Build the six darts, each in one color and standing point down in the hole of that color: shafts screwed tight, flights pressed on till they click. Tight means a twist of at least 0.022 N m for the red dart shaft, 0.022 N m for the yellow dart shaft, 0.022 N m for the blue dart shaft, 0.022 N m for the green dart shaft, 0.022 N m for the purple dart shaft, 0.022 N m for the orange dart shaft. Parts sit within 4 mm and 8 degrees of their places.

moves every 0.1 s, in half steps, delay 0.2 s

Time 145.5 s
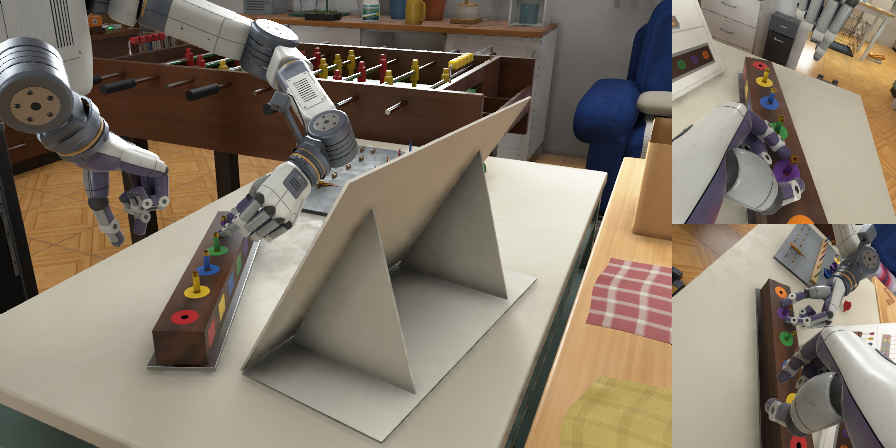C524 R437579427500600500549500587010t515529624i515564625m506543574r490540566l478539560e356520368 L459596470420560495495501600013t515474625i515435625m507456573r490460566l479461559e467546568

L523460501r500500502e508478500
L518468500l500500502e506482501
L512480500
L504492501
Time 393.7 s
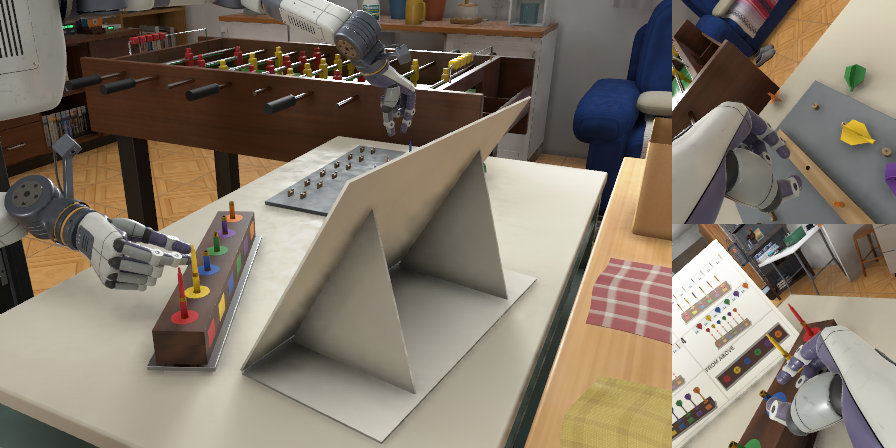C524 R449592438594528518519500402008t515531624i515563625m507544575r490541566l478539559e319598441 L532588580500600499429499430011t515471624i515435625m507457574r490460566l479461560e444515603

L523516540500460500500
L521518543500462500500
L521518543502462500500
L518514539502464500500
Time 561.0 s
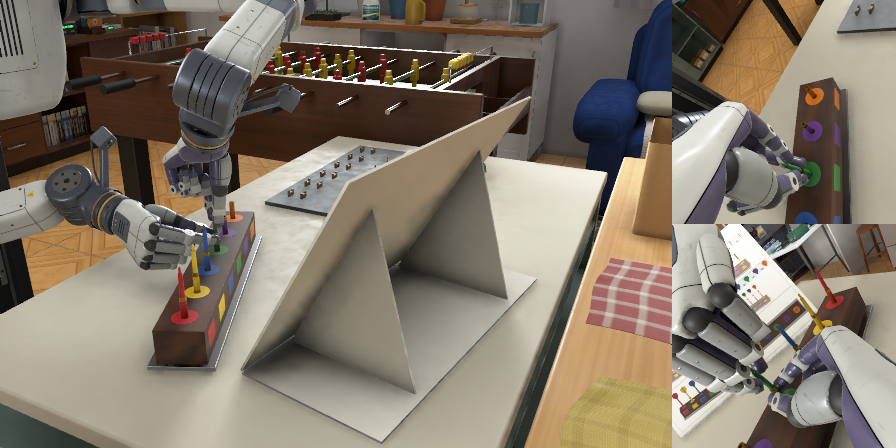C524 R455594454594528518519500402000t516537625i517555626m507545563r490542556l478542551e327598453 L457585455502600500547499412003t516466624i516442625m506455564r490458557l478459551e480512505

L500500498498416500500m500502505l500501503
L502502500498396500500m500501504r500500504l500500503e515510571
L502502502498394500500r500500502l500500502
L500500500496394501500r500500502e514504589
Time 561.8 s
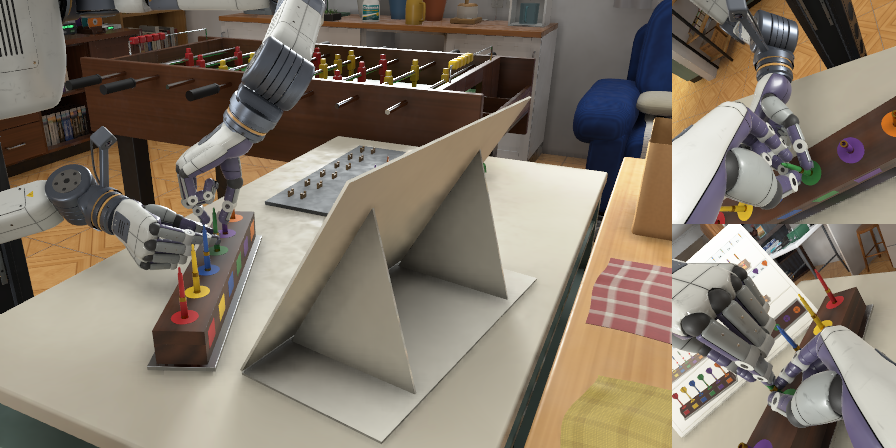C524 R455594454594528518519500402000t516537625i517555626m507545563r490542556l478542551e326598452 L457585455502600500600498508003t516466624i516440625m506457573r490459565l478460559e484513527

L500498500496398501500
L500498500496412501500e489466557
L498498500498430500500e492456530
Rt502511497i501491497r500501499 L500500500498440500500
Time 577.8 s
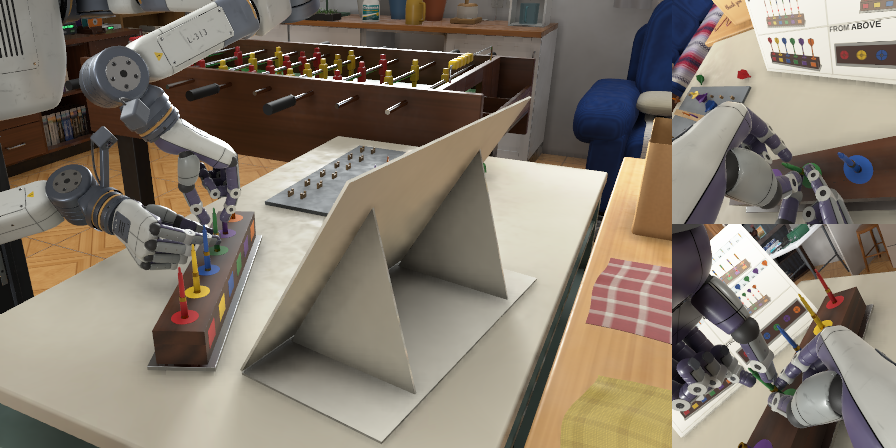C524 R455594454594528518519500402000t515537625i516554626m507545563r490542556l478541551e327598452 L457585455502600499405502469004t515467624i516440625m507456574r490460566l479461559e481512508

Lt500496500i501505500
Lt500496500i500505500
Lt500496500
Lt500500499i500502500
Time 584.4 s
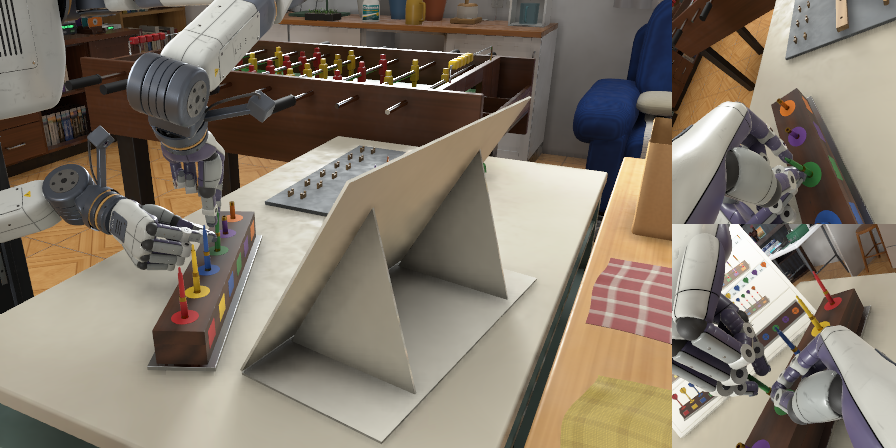C524 R454594454594528518519500402000t515543623i517549624m507544567r490542560l478540554e326598452 L457585455502600500504500400001t514464624i516441626m507455568r490459561l479460554e478508500

L502502500498418500500t501502501r500500502l501501503e512514530
L504502499498392500500t500501500m500500502r500500502
L502502500498384500500t500501500m500500502r500500502l500500503e518512559
L502502500496384503500r500500502l500500501
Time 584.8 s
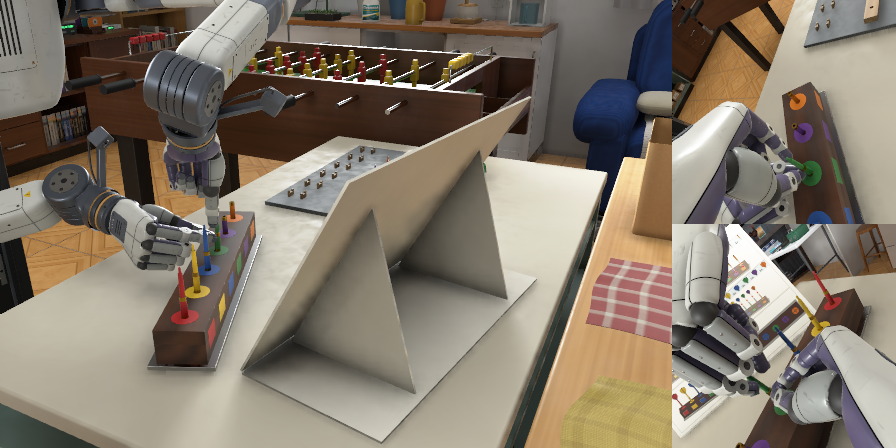C524 R454594454594528518519500402000t515543623i517549624m507544567r490542560l478540554e326598452 L457585455502600499522499402003t515466624i516440625m507455569r490459562l479461556e479509502

L502500500496384503500m499500502r500500502l500500501e518504588
L504500501496382501500
L502500502496384501500m500500502e510498600
L502502502496386501500
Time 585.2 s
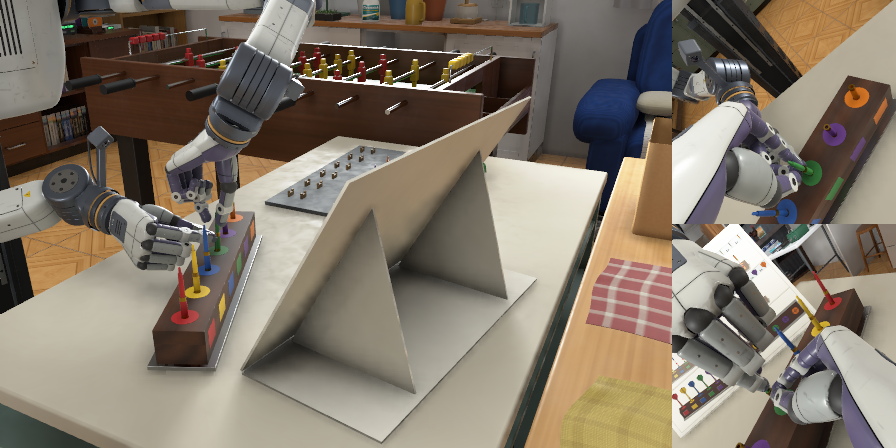C524 R454594454594528518519500402000t515542623i517548624m507544567r490542560l478540554e326598452 L457585455502600500591498458004t515467624i516440625m507456572r490459565l479461559e483512517

L502502500496384501500m500501501e498484598
L502502502496390501500m500501501
L502498502494398501500e489470576
L502500502496412501500e489458547
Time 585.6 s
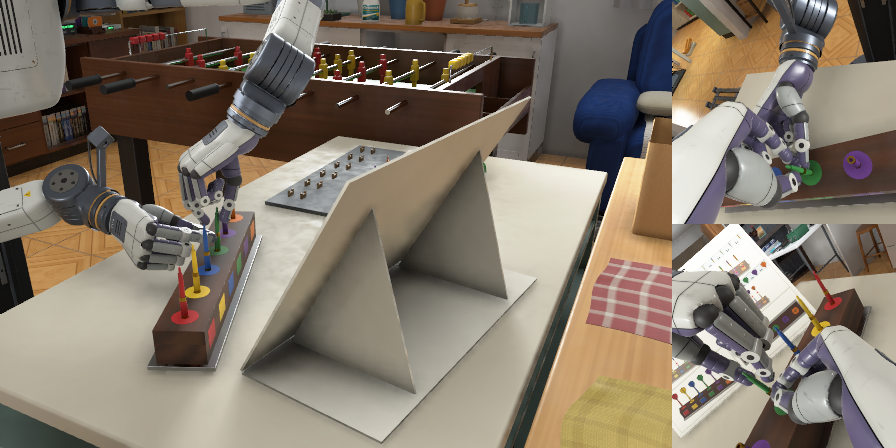C524 R454594454594528518519500402000t514543623i517549624m507544567r490542560l478540554e326597452 L457586455503600501592497539004t515467624i516440625m506456574r490459566l479461559e484510537

L502500500496430501500
L502500500498444500500e491448508
L500500502498448500500e493464504
L498500500498450500500e497494513
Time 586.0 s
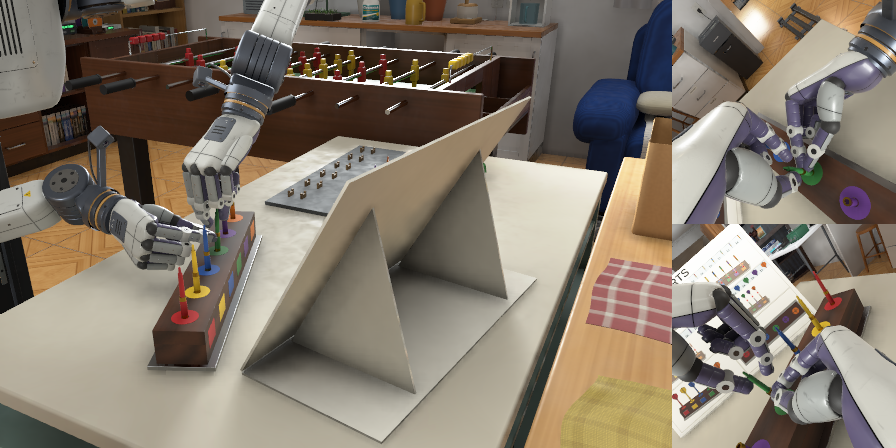C524 R454594454594528518519500402000t514543623i517549625m507544567r490542560l478540554e326598452 L458585455502600500551499586004t515467624i516440625m506456574r490459566l479461559e482503547

L498500500498444500500e500536529
L502502502500438500500
L506500501498434500500
L504500499498428500500
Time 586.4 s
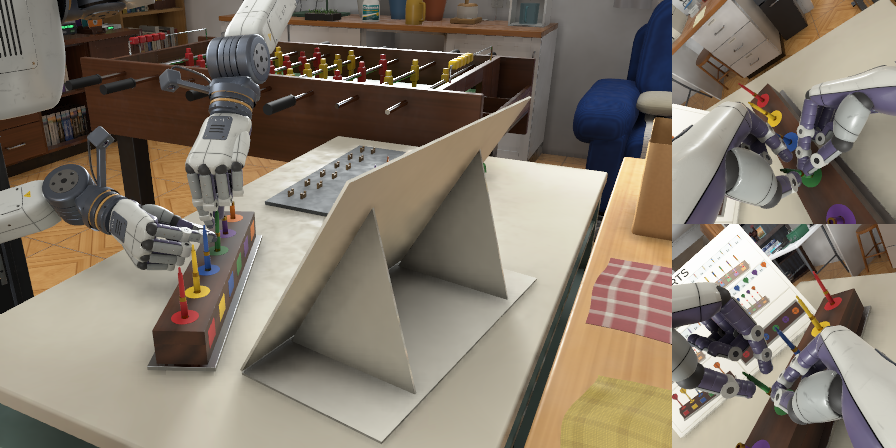C524 R454594454594528518519500402000t514543623i517549624m507544567r490542560l478540554e326598452 L457586455502600500516500599004t515467624i516440625m506456574r490459566l479461559e481501550

L502502500498414500500
Re504498501 L502502500498400498500e512538440
L502500500498390498500
L502500498498384498500e513534387
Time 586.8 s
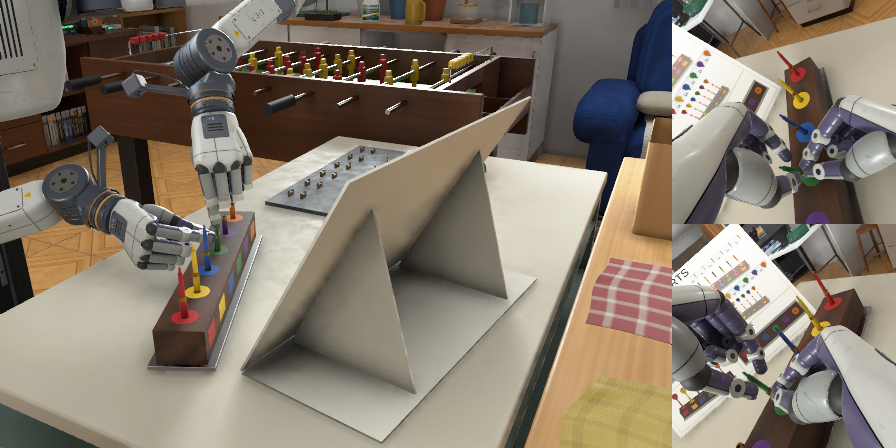C524 R454594454594528518519500402000t514543623i517549625m507544567r490542560l478540554e326599452 L457585455501600500465500594004t515467624i516440625m506457574r490459566l479461559e482511550

L502502498498384500500
L500502500500384500500e492536375
L498504502500382502500e486498374
L498502500502390500500e482468383
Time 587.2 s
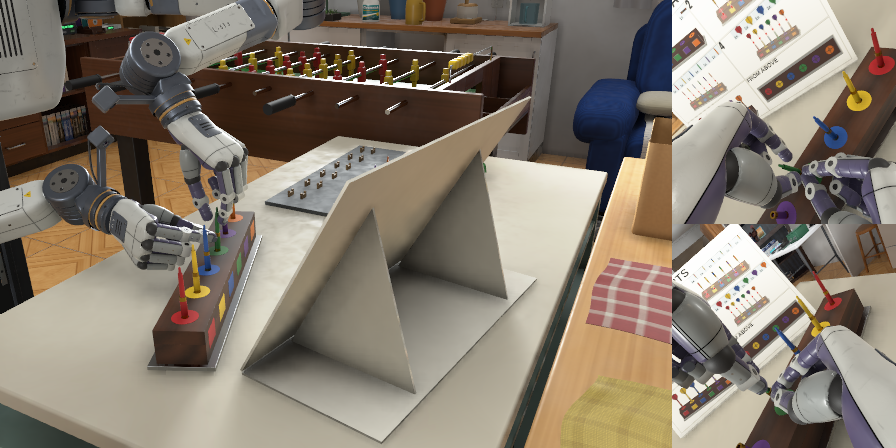C524 R454594454594528518519500402000t514543623i517549624m507544567r490542560l478540554e326598452 L458585455502600498409502540004t515467624i516440625m506457574r490459566l479461559e484519531

L500500500502430500500e487464429
L500500500502470500500
hold
hold
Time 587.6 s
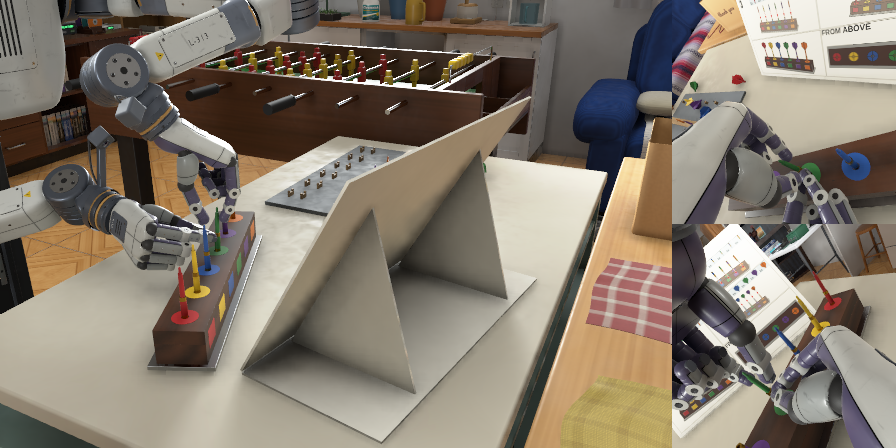C524 R454594454594528518519500402000t514542623i517548624m507544567r490542560l478540554e326598453 L457585455502600498404502471004t515467624i516440626m506457574r490459566l479461559e481517510

hold
hold
L502502502
L504502501
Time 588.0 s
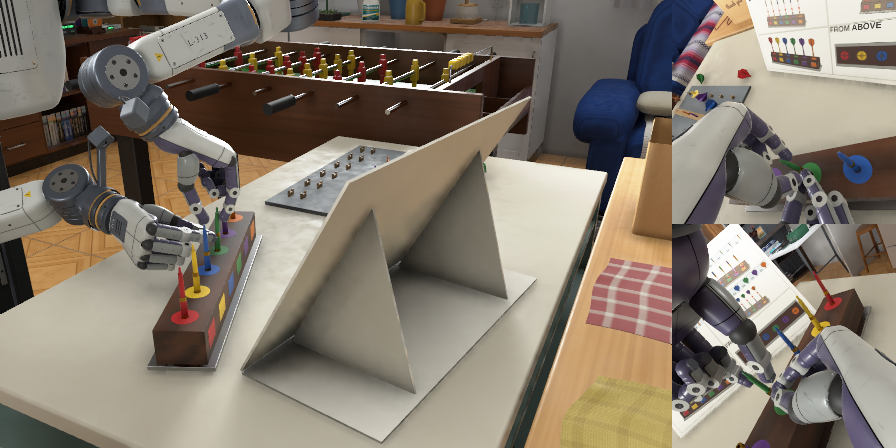C524 R454594454594528518519500402000t514543623i517549624m507544567r490542560l478540554e326598452 L457585455502600499405502468004t515467624i516439626m506457574r490459566l479461559e481516509

hold
hold
hold
Rt501502499i501498499
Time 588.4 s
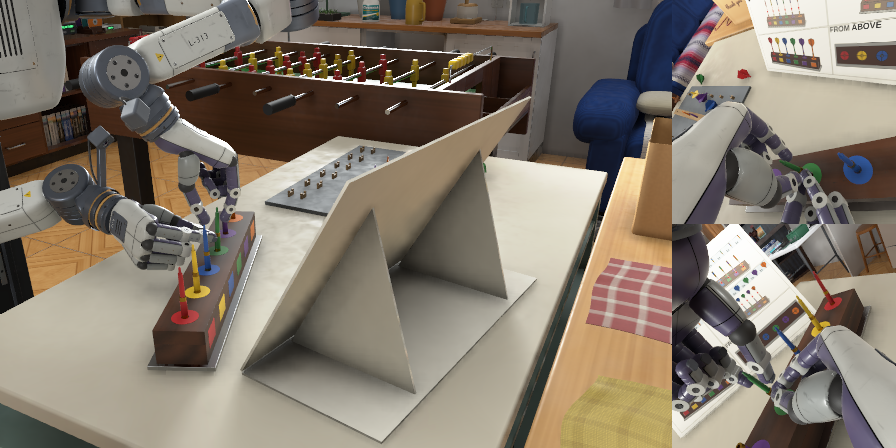C524 R454594454594528518519500402000t514543623i517549624m507544567r490542560l478540554e326598452 L457585455502600499405502468004t515467624i516440626m506457574r490459566l479461559e481516509

Rt500501500i500501500
Rt500498500i500502500
Rt500495500i499504500
Rt500488500i498512500m500500502r500499502l500500501
Rt501485501i498514500m500499504r500498503l501499503
Rt501484502i498511501m500500502r500498503l501499504
Rt501494501i499505501m500500502r500499503l501499504
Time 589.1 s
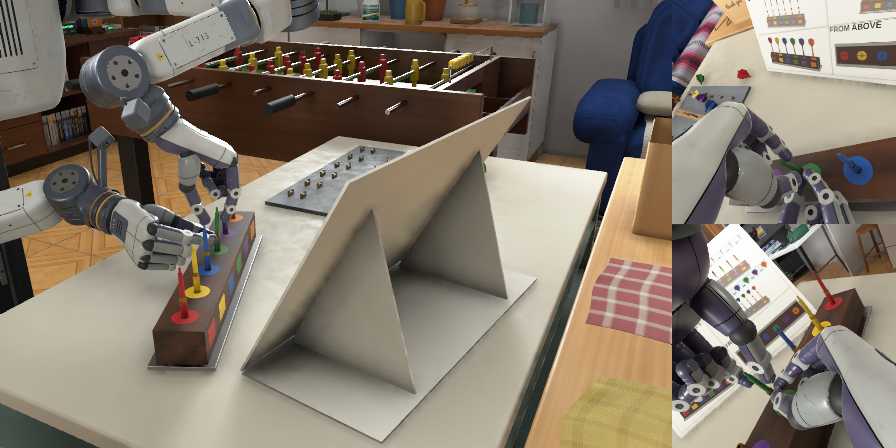C524 R455594454594528518519500402000t514537623i516556624m507544568r490541561l478540554e326598452 L457585455502600499405502468004t515467624i516440626m506457574r490459566l479461559e481516509

Rt500501501i500501501m500500502l500500502
Rm499499503r500500502l500500502
Rt500503500m499500503r500500502
hold
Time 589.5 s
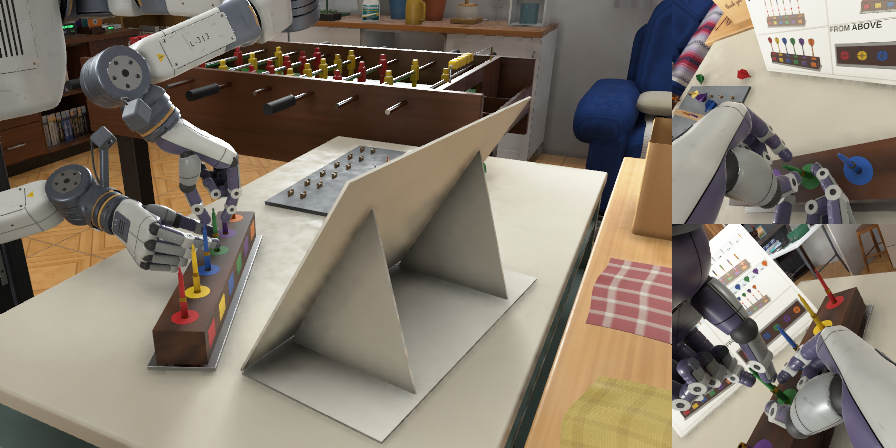C524 R455594454594528518519500402011t515528624i515564625m507544571r490540564l479539559e327598453 L457585455502600499405502468004t515467624i516440626m506457574r490459566l479461559e481516509

hold
Rm500500501
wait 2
Rt500505500i500495500
hold
Ri500495500
Rt500504500i501494500
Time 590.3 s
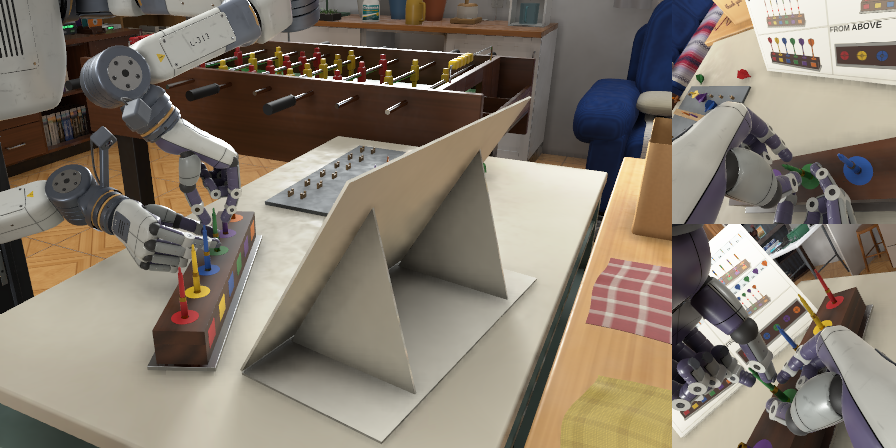C524 R455594454594528518519500402007t515531624i516563626m506543574r490540566l479539560e327598453 L458586455502600499405502469004t515467624i516440626m506457574r490459566l479461559e481516509

Rt500504500i501495500
Rt500504500i501494500
Rt500502499i500497499
Rt500506498i501493497m500500499r500501499l500500499
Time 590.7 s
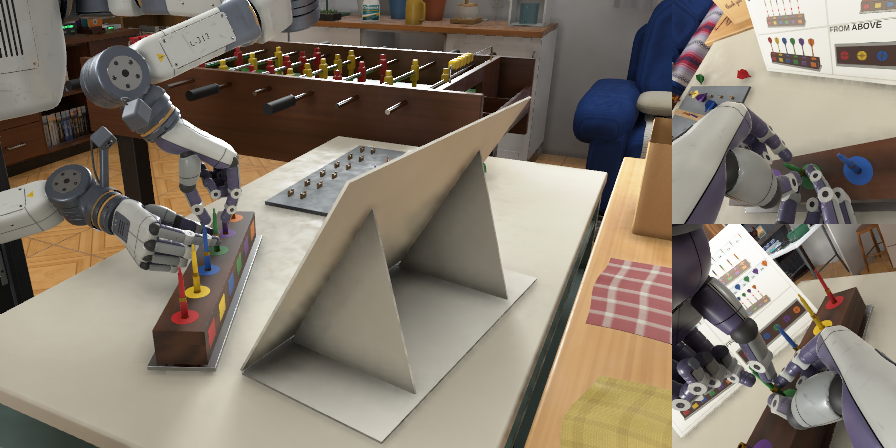C524 R455594454594528518519500402000t515536625i516556626m506543574r490540566l479539560e327598453 L458586455502600499405502469004t515467624i516440626m506457574r490459566l479461559e481516509

Rt501510496i502490495m500500497r500500497l501500497
Ri502491496
Rt501511497i501491497m500500497r500500497
Rt501510497m500500497r500500497l501500497
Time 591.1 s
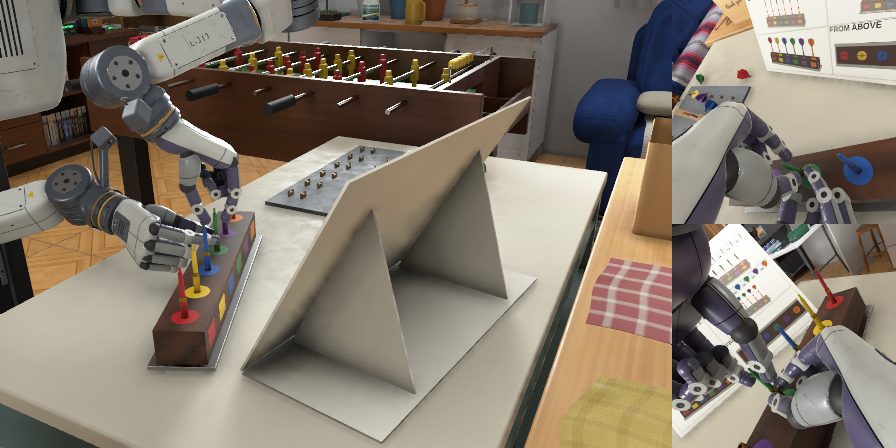C524 R455594454594528518519500402000t515537624i516555625m506543573r490540565l479539559e327598453 L458586455502600499405502469004t515467624i516440626m506457574r490459566l479461559e481516509

Ri501490497m500500497
Rm500500497r500500497
Rm500500497r500500497l500500498
hold
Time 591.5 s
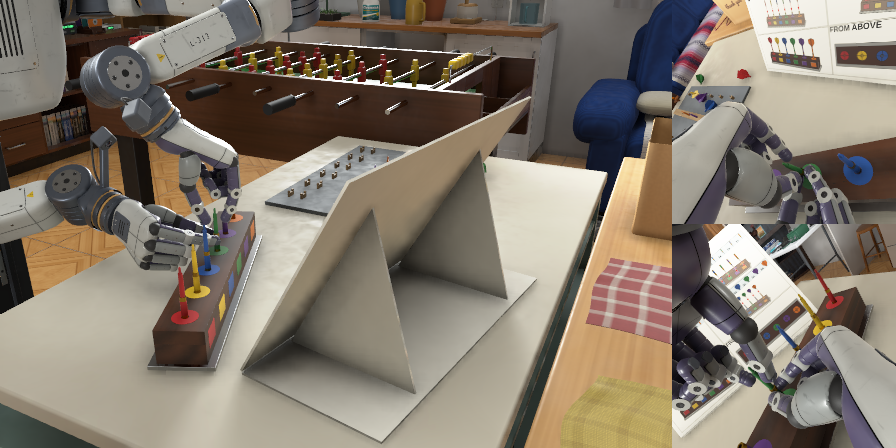C524 R455594454594528518519500402000t515538624i516555626m506544569r490540561l479539555e327598453 L458586455502600499405502469004t515467624i516440626m506457574r490459566l479461559e481516509

Rm500500497r500501498l500500498
Rt501511496i502489496m500500497r500501498l500501498 Lt500494500i500505500
hold
Rm500501498r499501499 Li500505500
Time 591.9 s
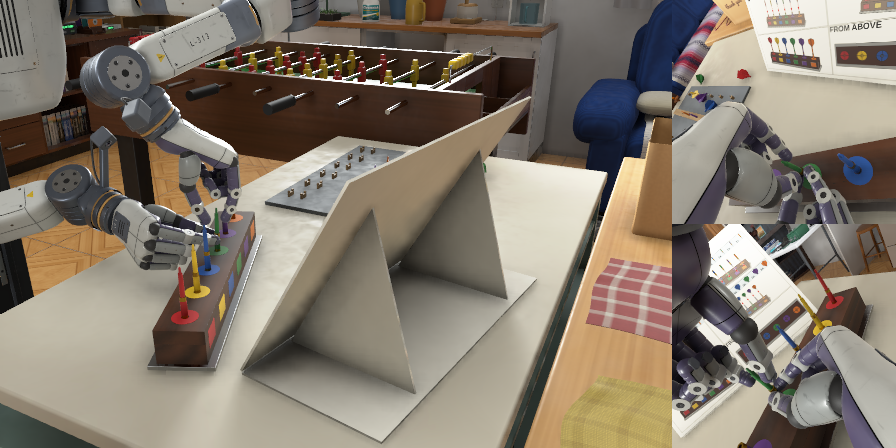C524 R455594454594528518519500402000t515538624i516554625m506544566r490540558l479539553e327598453 L458586455502600499405502469004t515467624i516440626m506457574r490459566l479461559e481516509

Rl500501499 Lt500495500i501506500
Lt500495500i500501500
Rr500502499 Lt500496498i501505498
L500500500t501492497i502510496m500500497r500500498l500499498
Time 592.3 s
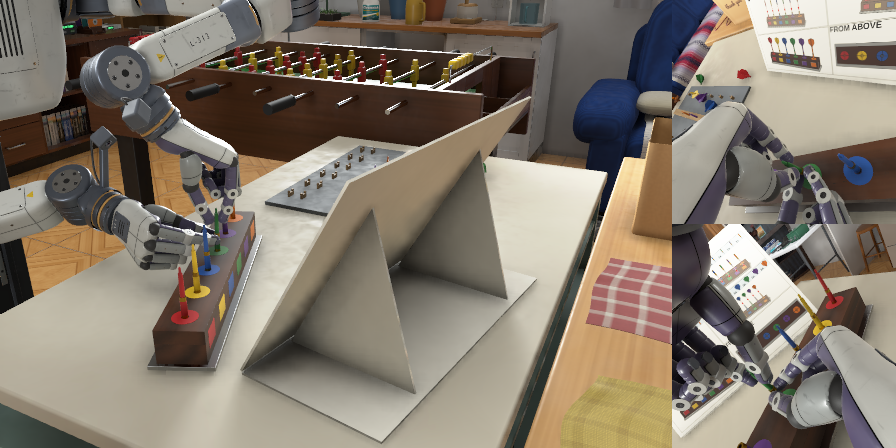C524 R455594454594528518519500402000t515538624i516554626m506545563r490541557l479541551e326598453 L458585455502600499405502469000t515462625i516444626m506457574r490459566l479461559e481516509

Lt501488495i502512495r500500497l501500497
Lt502486495i502510495m500500497l501499497
R502500502 Li501508496m500500497r500500497l501499497
Lt502487495m500500497r500500497
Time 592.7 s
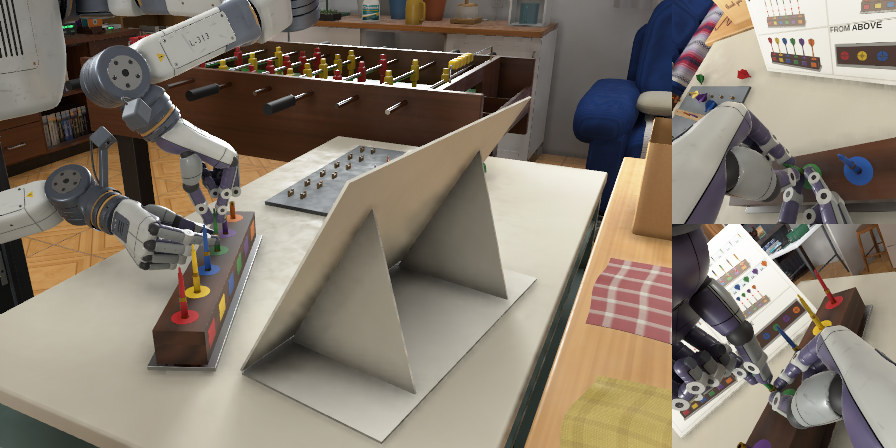C524 R455594454594528518519500402000t515538624i516554626m506545563r490543556l478541551e326598453 L458585455502600499405502468000t515463625i517447626m506456572r490459564l479461558e481516510

Rt501509497i501491496m500500499l500501500 Li502511495m500500497l500500498
L500500500500524500500t501490496m500500497r500500497l500500498e501468506
L502500500502564500500e508442529
L502498502502596500500m500500497r500499497l500499498
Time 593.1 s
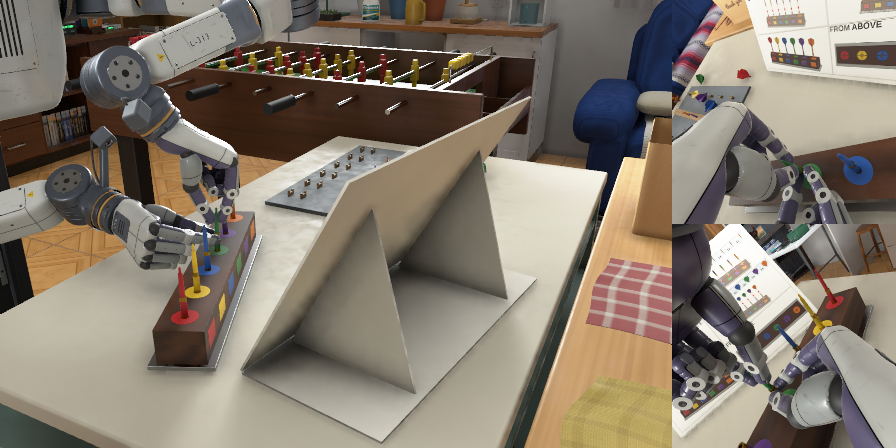C524 R455594454594528518519500402000t515538624i516554625m506545563r490543556l478541551e327598453 L457586455502600499405502469000t515460624i516445626m506456569r490459561l479460555e481516509

L501498504502606500500
Rt501505498i501494498m500500501 L502498502502608500500m500500497r500499498
Rm500500502r500500502l501499502 L502498500502608500500l500499499
Rm500499503r500499502 L502498500500608500500e496476617
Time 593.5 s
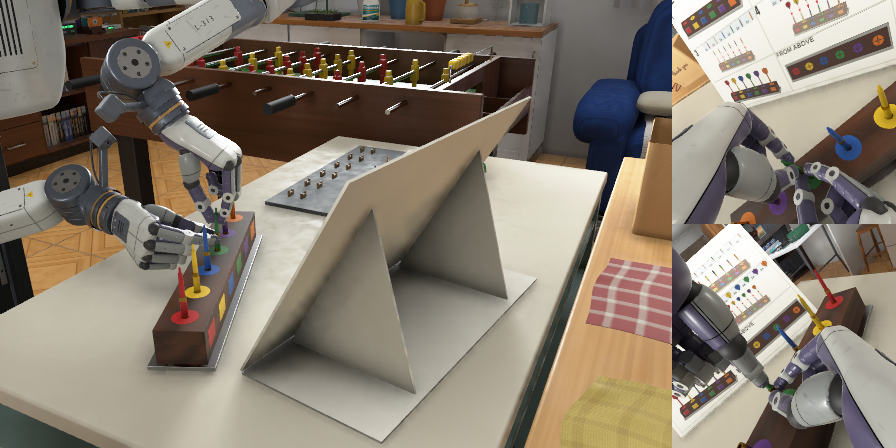C524 R455594454594528518519500402000t515538624i516554625m506545563r490543556l478542551e326598453 L458586455502600500403502525000t515460624i516445625m506456566r490459558l479459552e483507520

L502500500500610502500m500499498r499499499
L502500500502608502500e484460571
Rt501506499i501495499m500500502r500500501l500499501 L500500500500604502500e483432526
L500498498500590502500
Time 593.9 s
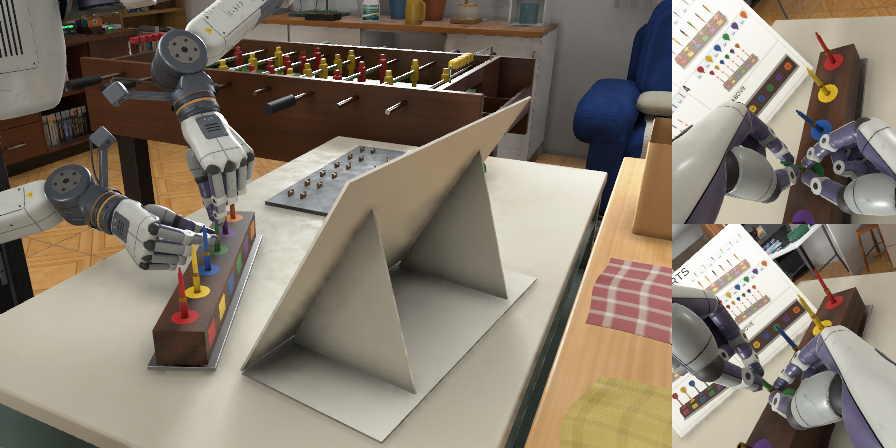C524 R455594454594528518519500402000t516538623i516553625m506544565r490542558l479541552e326598453 L458586455502600500441501580000t516460624i516445625m507456564r490458557l478459551e482502542

Rr500500501 L502498498498562500500e485426466
Ri500497499 L502498498498540500500e492466479
Rt501506498r500500501 L502498500500532502500t500491497i502510496r500499499e496490493
L502498500500530502500t499495499i501506498e499500494
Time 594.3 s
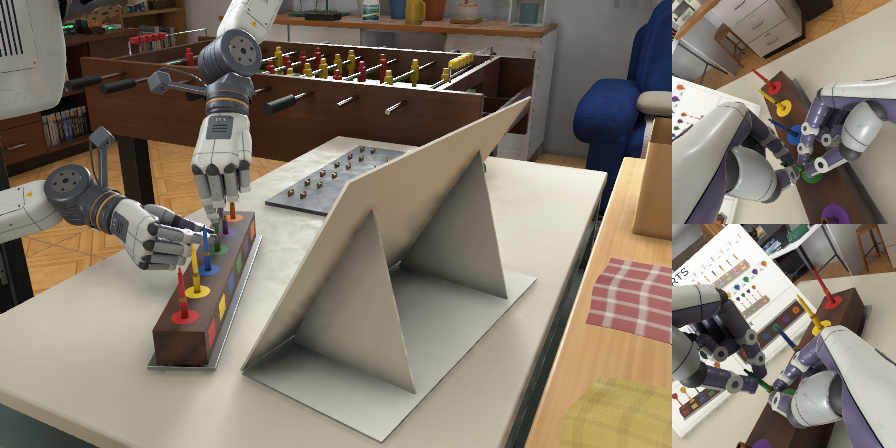C524 R455594454594528518519500402000t516538624i517552625m506544567r490542559l478540553e326598453 L458586455503600500508500600000t516461624i516445625m507455562r490458556l478458551e479487541

L502500498500530500500t499496499i501505498m500500502r500500501l500500501
L500500498500532500500m500500503r500501502
L500500498500540500500m500501503l501501502e516580540
L502500500502556500500m500501502r500501502e517602531
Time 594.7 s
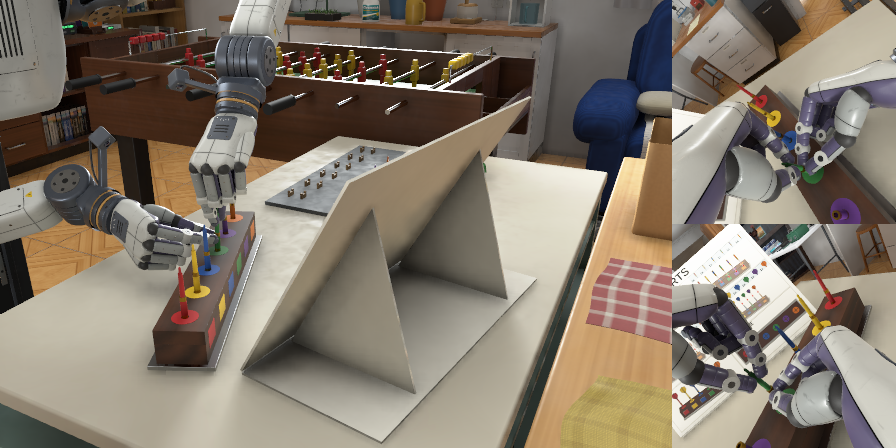C524 R455594454594528518519500402000t515539624i517552625m506544567r490542560l478540554e326598453 L458585455502600500527500596000t517461624i517445625m507455562r490457556l478458551e479487541

L502500500502570500500t498493498i500505499e514600509
L502502500502586500500t498492497i500506498
L502502500502598500500t499491497i501508498m500499499r500499499l500499499
L500502498502606502500t499491497i502510497m500499498r500499498e508524421
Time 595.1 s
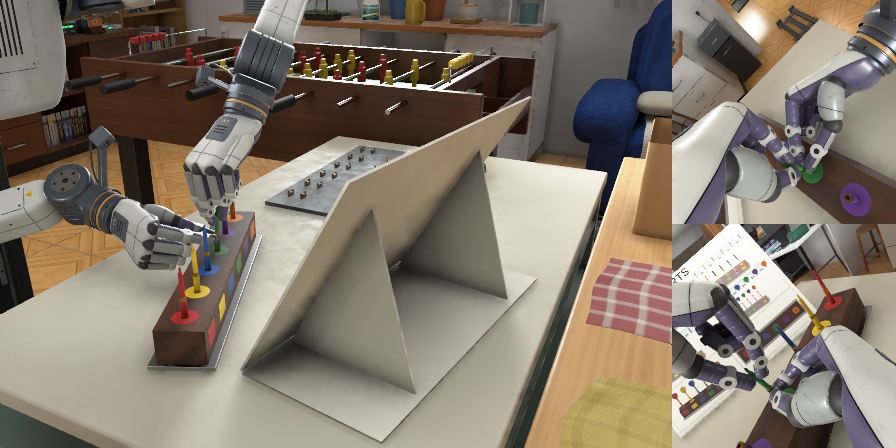C524 R455594454594528518519500402000t515540623i517552625m506544567r490542560l478540554e326598453 L458585455502600500563498578000t516462624i517445625m507456566r490458559l479459553e482505546

L499502496502608502500t500491497i502511496l500499498
L500500498502608500500t499489496i502512495m500500498r500499498e499506398
L500502500504608499500
L500502500504608497500t501489496i502510496e488496404
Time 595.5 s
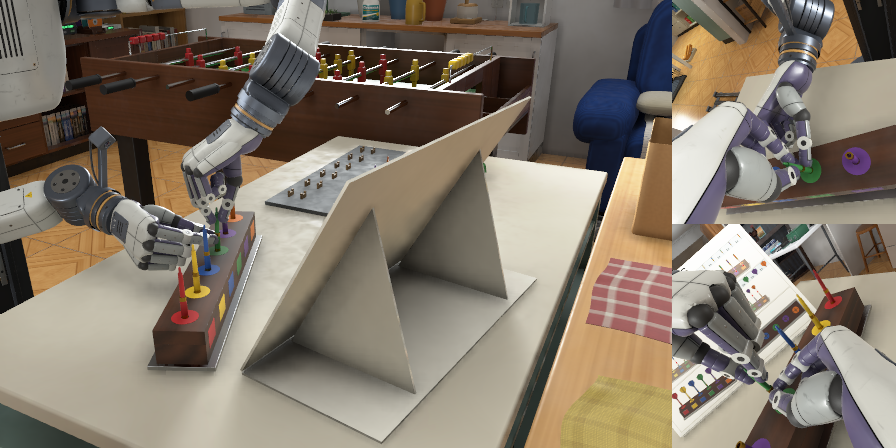C524 R455594454594528518519500402000t516540623i517552625m506544567r490542560l478540554e326599453 L458585455502600499599498517000t516461624i516445626m507455564r490458557l478458552e484512532

L500502502504608497500t503494498i502509497e483486410
L504500501504606497500t503494498e481478418
Re502498498 L504500501504608497500i501510496e479478429
L506502501502580498500
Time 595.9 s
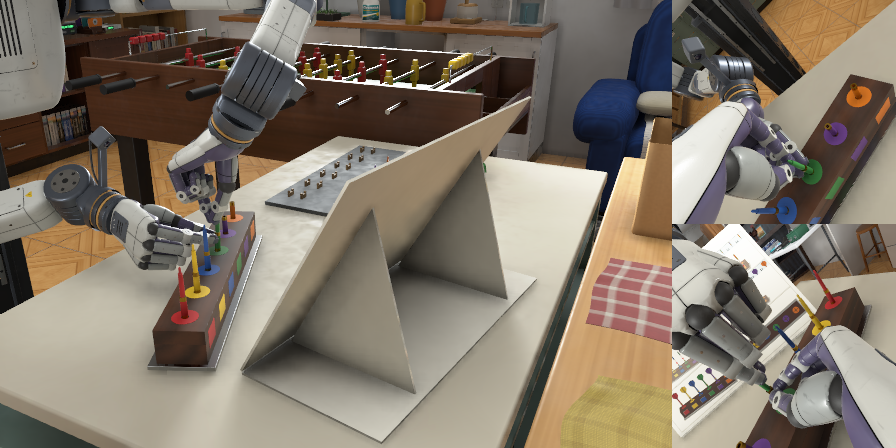C524 R455594454594528518519500402000t515540623i517552625m506544567r490542560l478540554e326598453 L457585454501600499582498443000t513456622i517447625m507455563r490457556l478458551e482511513

L504502501502538498500
hold
L508502500
L506502499500500498500
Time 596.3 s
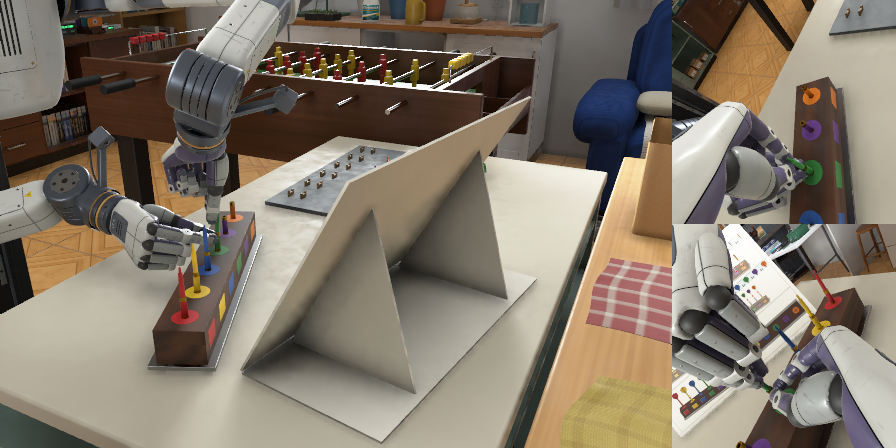C524 R455594454594528518519500402000t516540623i517552625m506544567r490542560l478540554e326598453 L457585455501600499540499408000t513456622i516446625m507455563r490457556l478458551e479509503

L506502499
Lt503496499i502508497m500500501r500500501l500500501
Lt502503501i500501499m500500502r500502504l501501504
Lt502509502i499495500m500501507r500502508l501502507
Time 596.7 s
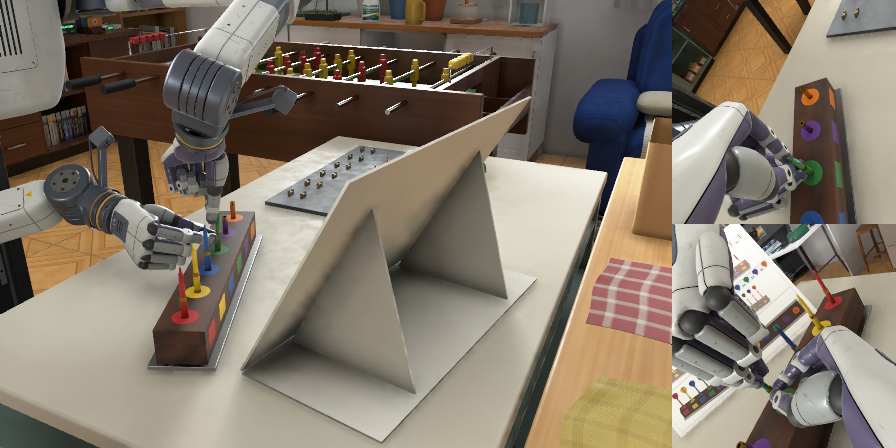C524 R455594454594528518519500402000t516541623i517552625m506544567r490542560l478540554e326598453 L457585455501600500539499408000t513456622i516446625m507455563r490457556l478458551e479509503

Lt502511502i499494500r500501504l500502504
Li499494500r500500502
Lm500500502r500500502l500500502
Lt500501500i500499500m500500502
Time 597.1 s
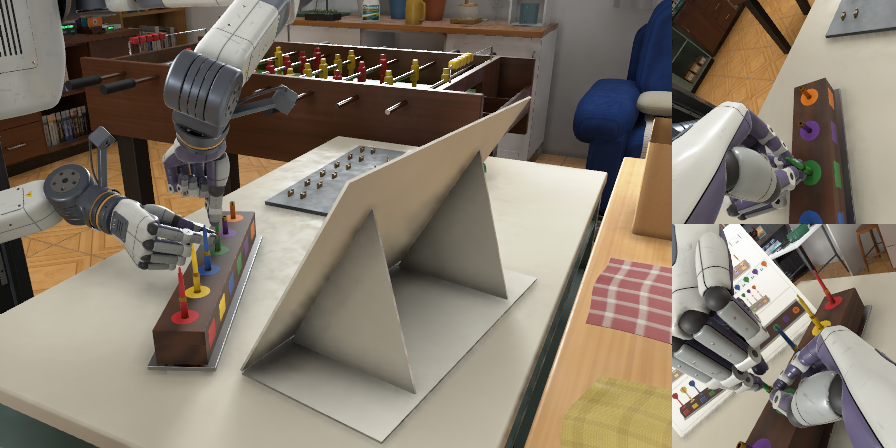C524 R455594454594528518519500402000t515541623i517552625m506544567r490542560l478540554e326598453 L457585455502600500539499408000t515463624i516442625m507456569r490459563l479460557e479509503

L502500500500498500500
L502502500500468500500m499500502r500500502l500500501
L502502500498428500500m499500502e512504540
L502502502498402500500m500500502r500501501
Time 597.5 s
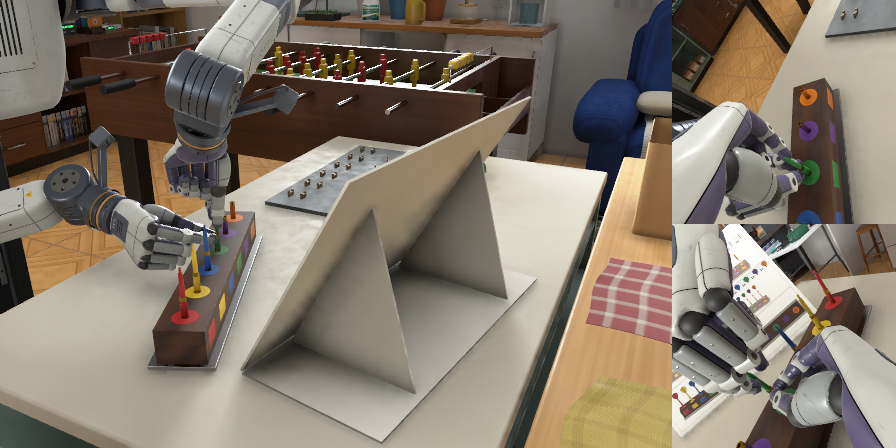C524 R455594454594528518519500402000t515541623i517552625m506544567r490542560l478540554e326598453 L457585455502600500540499408004t515467624i516439625m507456571r490459564l478460559e479509503

L502500502498394500500m500500502e519508572
L502500500496390501500
Rt503504499i501496499l501500501e502496500 L502500500496392501500e513500591
L502502500496392503500
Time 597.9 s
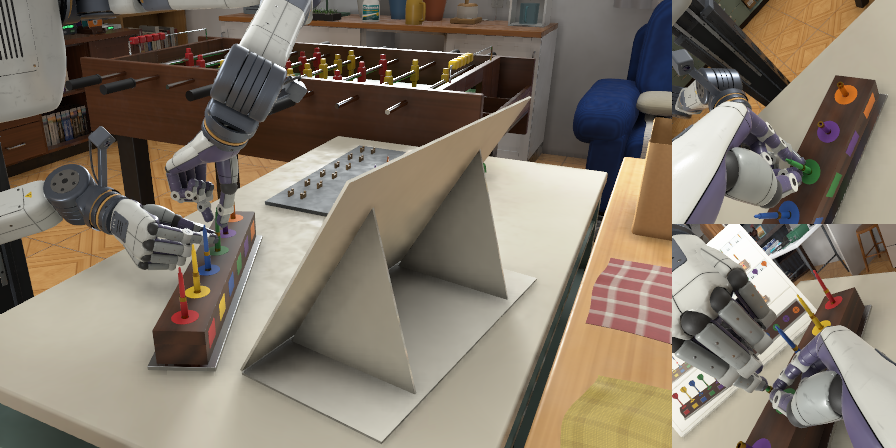C524 R455594454594528518519500402000t515541623i517552625m506544567r490542560l478540554e326598453 L457585454503600500585498448004t515467624i516439625m506457574r490460566l478460559e482510513

L504500499496390501500e503492595
L502500502496392501500
L502500502496394501500e493474583
L502500502496402501500
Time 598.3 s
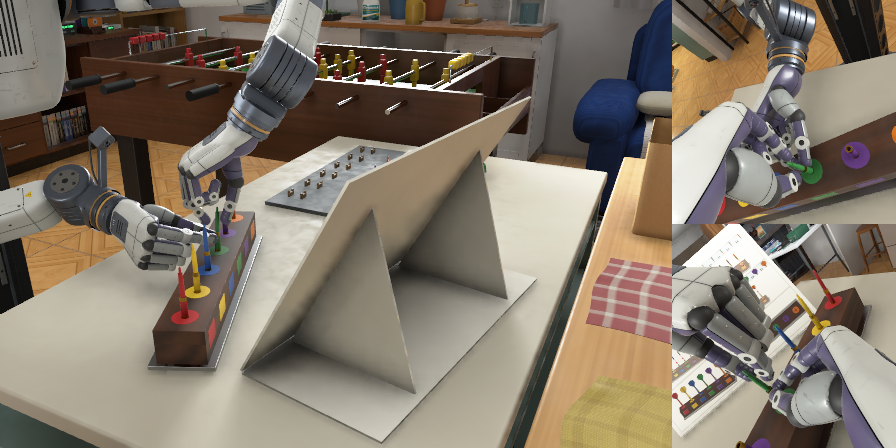C524 R455594454594528518519500402000t516540623i517551625m506544567r490542560l479540554e326598452 L458586454503600500597497522004t515467624i516439625m506457574r490460566l478460559e484510532

L500498500496420501500
L500500500496430501500e490454522
L502502500498438500500
L500500500498444500500e493458504
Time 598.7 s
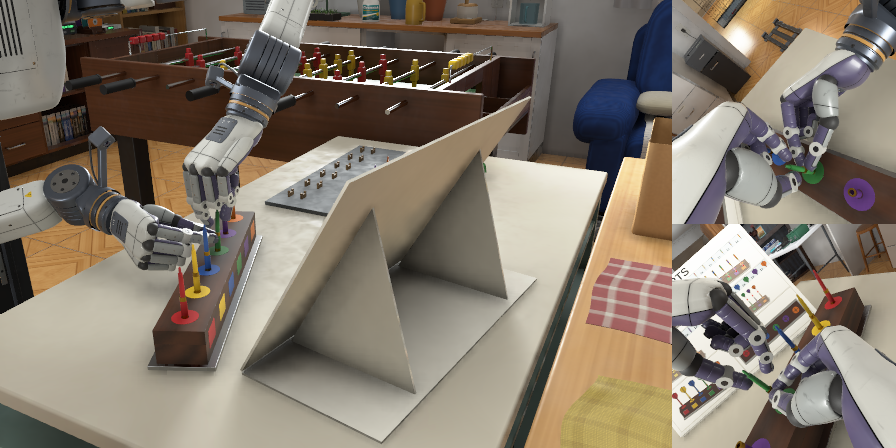C524 R455594454594528518519500402000t516540623i517551625m506544567r490542560l479540554e326598452 L458585454502600500561498579004t515467624i516439625m506457574r490460566l478460559e482505546

L498500502498450500500e496496511
L500500502498450500500
L502500502500448500500
L502502500500438500500
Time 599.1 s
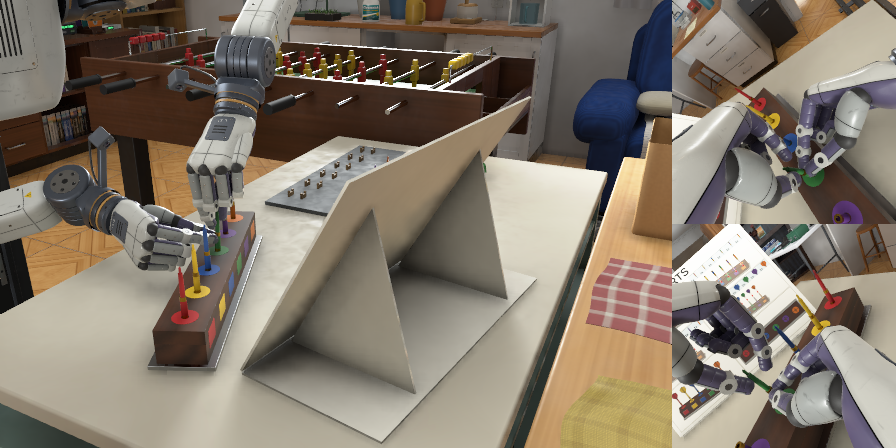C524 R454594454594528518519500402000t516540623i517551625m506544567r490542560l479540554e326598452 L458585455502600500525500597005t515467625i516439625m506457574r490460566l478460559e481497548

L504502499498426500500
L504500499496414501500
L504500499498404498500e513542452
L502500500498396498500
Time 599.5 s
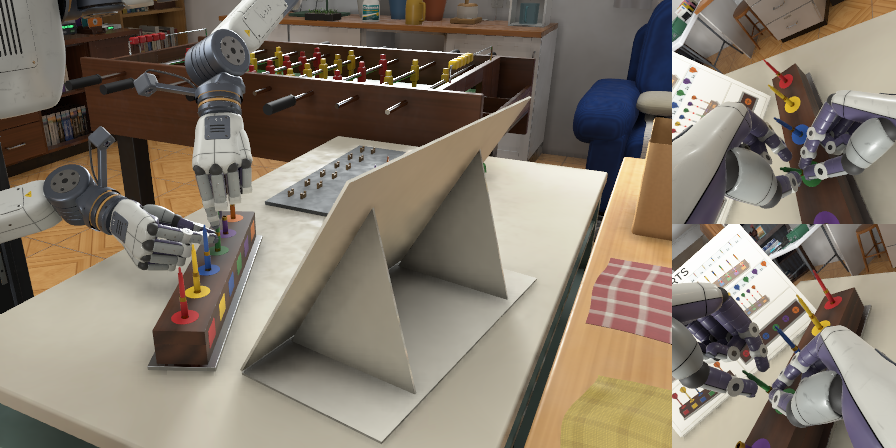C524 R455594454594528518519500402000t516540623i517551625m506544567r490542560l479540554e326598452 L458586455502600500482500598004t515467624i516439625m506457574r490460566l478460559e481507551

L500500498498392500500e511530396
L500502500498392500500
L500502500500392500500e496534382
L498502500500392500500e491518386
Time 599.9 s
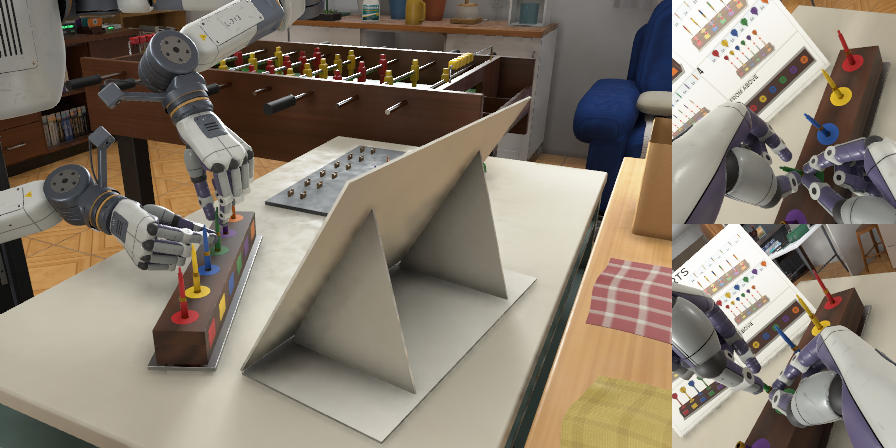C524 R455594454594528518519500402000t516540623i517551625m506544567r490542560l479540554e326598453 L458585455501600499422502562004t515467624i516439625m506457574r490460566l478460559e484515538

L498502500502392500500e484480383
L500502500502410500500e485460407
L502500500502450500500
hold
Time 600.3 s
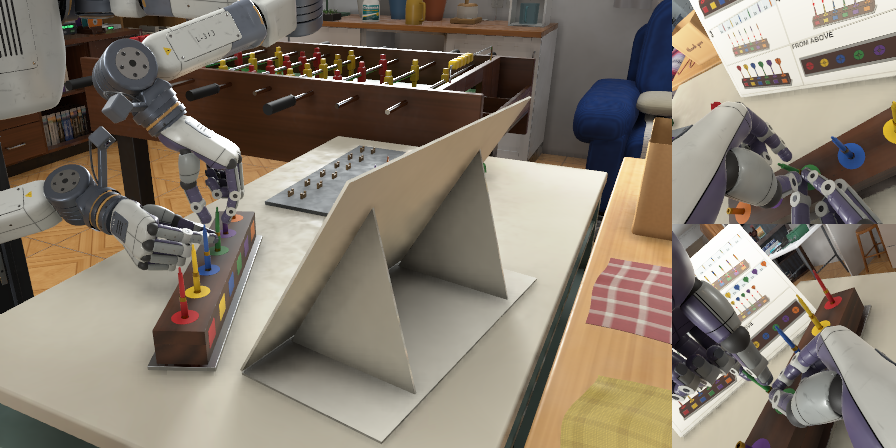C524 R455594454594528518519500402000t516540623i517551625m506544567r490542560l479540554e326598453 L458585455502600498400501491004t515467624i516439625m506457574r490460566l478460559e482518515

L502500502502498502500
hold
hold
Rt501502499i500498499
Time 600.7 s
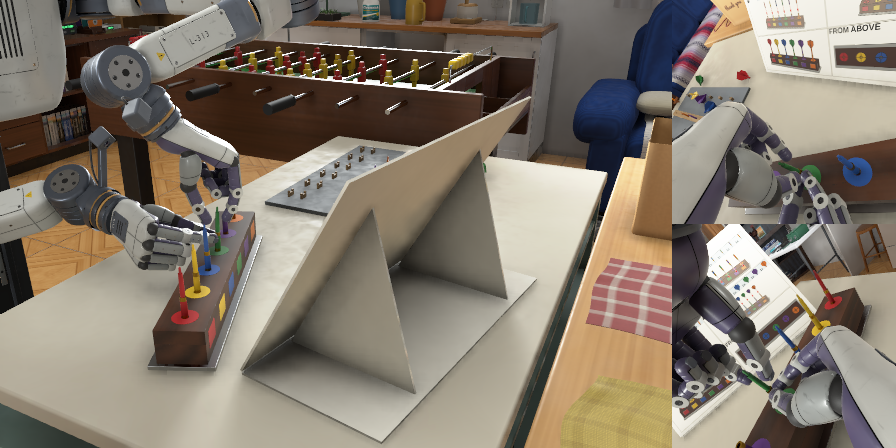C524 R455594454594528518519500402000t516540623i517551625m506544567r490542560l479540554e326599453 L458585455502600499405502469004t515467624i516439625m506457574r490460566l478460559e481515509

Rt500501500i499500500
Rt500498500i500502500
Rt500496500i500504500
Rt500491500i499510500m500500501r500500501l500500501
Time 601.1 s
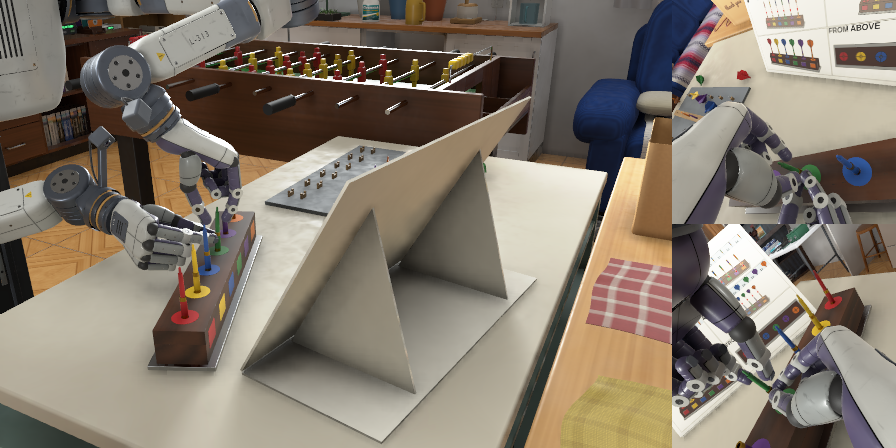C524 R455594454594528518519500402000t516540623i517551625m506544567r490542560l479540554e326599453 L458585455502600500405502469004t515467624i516439625m506457574r490460566l478460559e481514509

Rt500489501i498512500m500500502r500499503l500500502
Rt500490501m500500502r500498503
Rt500498501i499504501m500500502r500498503
Rm500500502r500499503l500500502
